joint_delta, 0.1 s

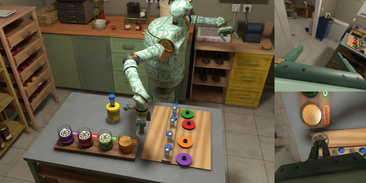R joints 67 116 -84 69 136 -91 -41, 126 -766 171, -2 0 -100, -33 95 0, 12. L joints -44 73 52 114 -57 54 -77, 433 375 266, 60 -72 -34, -76 -65 1, 110. Torso joints 341. Base. Camera 527 -1673 1125, -34 74 -58, 92 40 -3

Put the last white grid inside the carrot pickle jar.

R519511463429518491439488 L500501500500500499500500 B500500500
